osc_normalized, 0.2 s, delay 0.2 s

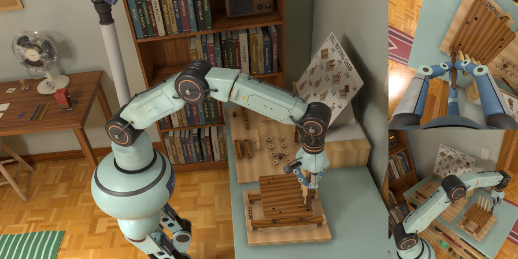R 588 -245 259, -1 1 -100, 0 100 1, 6, tips 0 -10 146, 10 6 146, -10 6 146. Base. Camera 379 -1042 1165, -11 77 -63, 99 2 -15

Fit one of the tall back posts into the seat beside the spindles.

[-0.001, 0.000, -0.040, 0.000, 0.000, 0.000, 1.00, 0.000, 0.000, 0.000, 0.000, 0.000, 0.000, 0.000, 0.000, 0.000, 0.000, 0.000, 0.000]
